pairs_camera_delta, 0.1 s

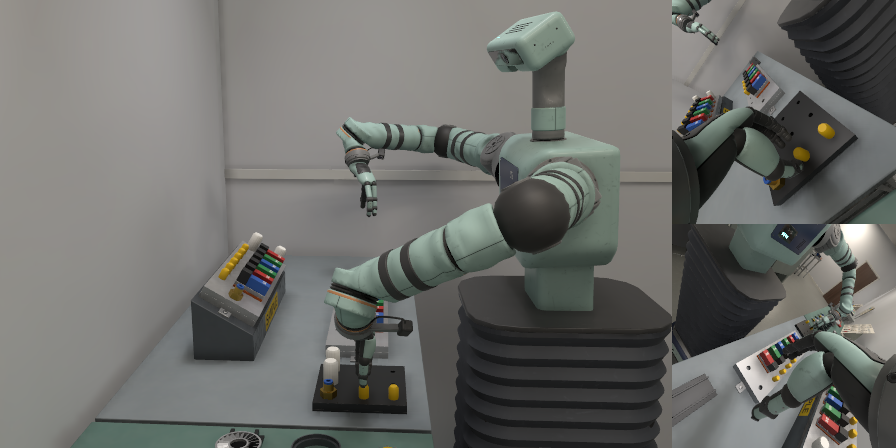R 79 -40 1651, 0 97 23, 22 22 -95, 80, tips 13 -7 104, 18 86 105, 4 86 105. L 47 252 1095, 0 97 23, -8 22 -97, 29, tips 12 -18 104, 18 -60 105, 3 -60 106. Base. Camera 549, 0 -97 -22

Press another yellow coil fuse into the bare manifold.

R: position x=+0 y=+0 z=+0 grip=-1 thumb thumb_x=+0 thumb_y=-1 thumb_z=+0 index index_x=+0 index_y=+0 index_z=+0 middle middle_x=+0 middle_y=+0 middle_z=+0 | L: position x=+0 y=+0 z=+0 rotation rx=-0.1 ry=+0.0 rz=+0.0 grip=-1 thumb thumb_x=+0 thumb_y=+0 thumb_z=+1 index index_x=+0 index_y=+0 index_z=+0 middle middle_x=+0 middle_y=+0 middle_z=+0 | base forward=+0 left=+0 turn_left=+0.0
